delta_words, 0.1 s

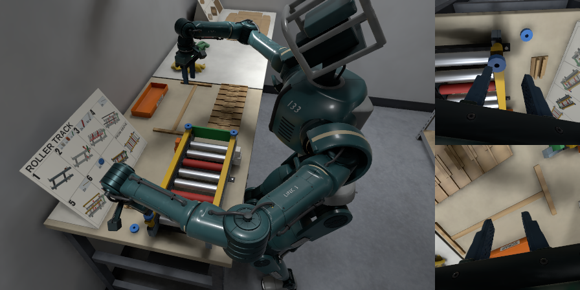R -120 613 1025, 0 100 0, -46 0 -89, 42. L -221 684 440, 0 96 28, -89 -13 44, 45. Base. Camera 843, 0 70 71, 100 0 0

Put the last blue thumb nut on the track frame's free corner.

R right 0 L left 10 up 1 away 2 tipnear 4 cw 22 tipleft 5 B500500500
